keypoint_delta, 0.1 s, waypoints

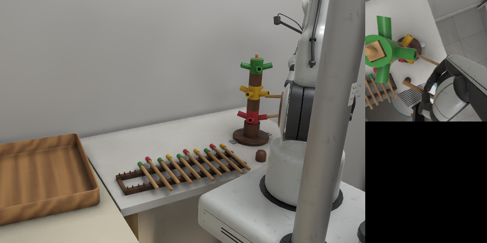R 329 425 1156, -42 59 -69, 30 81 51, 0, tips 24 54 154, 26 78 156, 9 64 89, -14 61 80, -31 59 73. Base. Camera 617, 1 40 92, 100 -2 0

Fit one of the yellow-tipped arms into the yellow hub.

R521499516492494502495495499t501509496i501493497m500499501r500500500l501499501 B499500500
